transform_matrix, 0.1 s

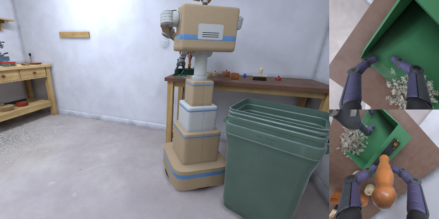R 480 -89 1045, 0 0 -100, 100 5 0, 32, tips 0 -25 146, 0 24 146. L 418 43 879, 31 5 -95, 15 -99 0, 30, tips 0 24 146, 0 -23 147. Base. Camera -1359 620 1116, 92 -22 -32, -23 -97 2
right matrix: -0.048 0.999 0.001 0.480 0.999 0.048 -0.002 -0.089 -0.002 0.001 -1.000 1.045; gripper: 0.032; thumb: 0.000 -0.025 0.146; index: 0.000 0.024 0.146
left matrix: 0.938 0.154 0.311 0.418 0.147 -0.988 0.048 0.043 0.314 0.001 -0.949 0.879; gripper: 0.030; thumb: 0.000 0.024 0.146; index: 0.000 -0.023 0.147
base: 0.000 0.000 0.000

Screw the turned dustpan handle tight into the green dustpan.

right matrix: -0.497 0.868 0.001 0.480 0.868 0.497 -0.002 -0.089 -0.002 0.000 -1.000 1.045; gripper: 0.042; thumb: 0.000 -0.029 0.146; index: 0.000 0.029 0.146
left matrix: 0.940 0.151 0.305 0.417 0.142 -0.988 0.054 0.044 0.310 -0.008 -0.951 0.874; gripper: 0.031; thumb: 0.000 0.024 0.147; index: 0.000 -0.023 0.148
